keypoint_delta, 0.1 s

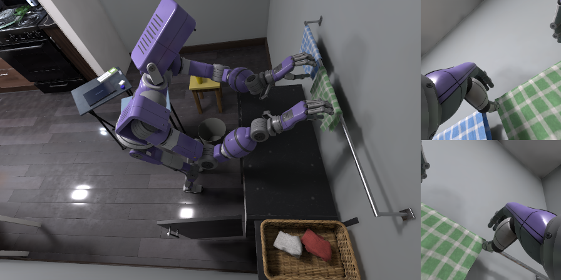R 303 578 434, 98 17 -3, 17 -99 -1, 38, tips 15 20 125, 21 73 125, 4 73 125, -13 74 122. L 311 580 648, 98 18 -4, -18 98 1, 38, tips 15 -20 124, 21 -73 125, 4 -73 125, -12 -74 122. Base. Camera 1750, -13 84 52, 99 15 0

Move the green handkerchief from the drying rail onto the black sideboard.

R508501500498505499500496499t500500500 L507501500501496500500505500t500499500r500501500 B500500500
